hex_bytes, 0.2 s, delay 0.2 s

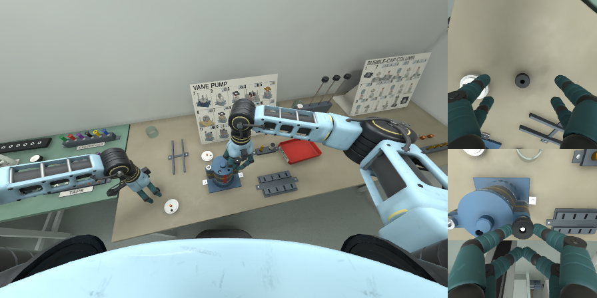R 56 500 258, 3 99 -13, 97 0 23, 23, tips 18 -19 131, 19 21 131, -19 6 127, -19 -6 127. L -306 600 198, 0 100 0, -66 0 75, 89, tips 18 53 131, 19 -52 131, -19 -52 131, -19 52 132. Base. Head 0 57. Camera 1449, 0 84 54, 100 0 0

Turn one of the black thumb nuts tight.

81E79E8038B8807D65ECB800800800800800800800800800800800800800800800800800800344800800800800800800800800800800800800800800800800800
